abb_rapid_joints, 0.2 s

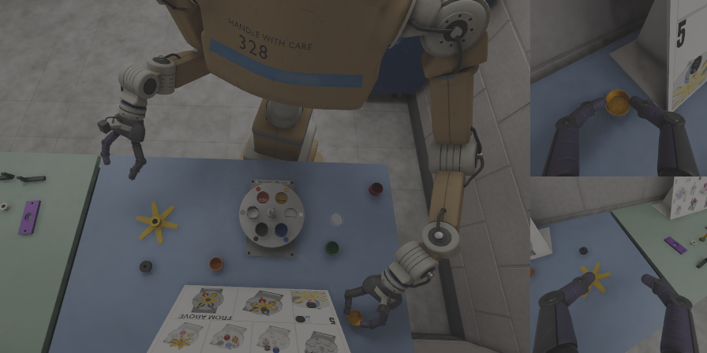R joints -15 -7 14 140 -3 -72 88, 384 -355 991, 77 -16 -62, -20 -98 0, 69, tips 0 -43 146, 0 42 147. L joints 22 34 -17 69 -37 -22 127, 550 363 847, 68 -23 -69, -32 -95 0, 33, tips 0 24 146, 0 -26 146. Torso joints 586. Base. Camera 519 98 1630, -33 -11 -94, -30 95 0
T_ROB_R: MoveAbsJ [-15.1,-7.4,14.3,140.3,-3.5,-71.6,88.3], vmax, fine, tool0;
T_ROB_R: g_MoveTo 68.7;
T_ROB_R: Set_thumb [0.0,-43.2,145.9];
T_ROB_R: Set_index [0.0,42.1,146.9];
T_ROB_L: MoveAbsJ [22.1,34.2,-16.6,69.0,-36.7,-21.8,126.7], vmax, fine, tool0;
T_ROB_L: g_MoveTo 33.1;
T_ROB_L: Set_thumb [0.0,24.2,145.6];
T_ROB_L: Set_index [0.0,-25.5,146.3];
Set_torso [585.8];
Set_base [0.0,0.0,0.0];

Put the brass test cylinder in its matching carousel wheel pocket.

T_ROB_R: MoveAbsJ [-15.1,-7.4,14.4,140.3,-3.5,-71.5,88.2], vmax, fine, tool0;
T_ROB_R: g_MoveTo 69.2;
T_ROB_R: Set_thumb [0.0,-44.1,145.8];
T_ROB_R: Set_index [0.0,42.9,146.8];
T_ROB_L: MoveAbsJ [20.9,36.3,-13.4,78.9,-42.3,-27.8,133.7], vmax, fine, tool0;
T_ROB_L: g_MoveTo 18.3;
T_ROB_L: Set_thumb [0.0,10.6,141.6];
T_ROB_L: Set_index [0.0,-5.5,140.4];
